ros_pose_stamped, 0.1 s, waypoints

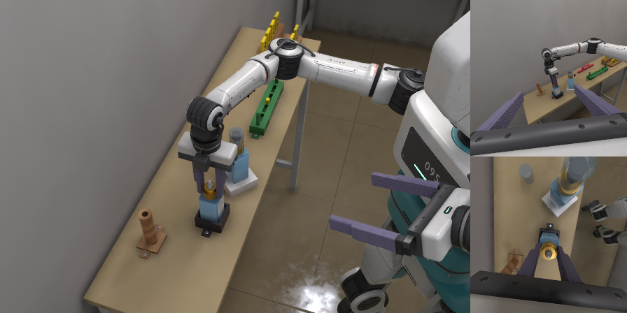R 546 -252 130, 0 0 -100, -79 61 0, 40. L 356 64 411, 52 -76 -39, -85 -52 -11, 128. Camera 701 483 1088, -19 -64 -75, -95 30 -1
right_pose: {position: {x: 0.5461, y: -0.2524, z: 0.1297}, orientation: {x: 0.441, y: -0.897, z: 0.001, w: 0.001}}
right_gripper: {position: 0.0399}
left_pose: {position: {x: 0.3559, y: 0.0642, z: 0.4106}, orientation: {x: 0.711, y: -0.435, z: 0.504, w: 0.229}}
left_gripper: {position: 0.1280}

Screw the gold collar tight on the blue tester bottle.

right_pose: {position: {x: 0.5462, y: -0.2524, z: 0.1300}, orientation: {x: 0.444, y: -0.896, z: 0.001, w: 0.001}}
right_gripper: {position: 0.0529}
left_pose: {position: {x: 0.3560, y: 0.0636, z: 0.4107}, orientation: {x: 0.713, y: -0.431, z: 0.505, w: 0.226}}
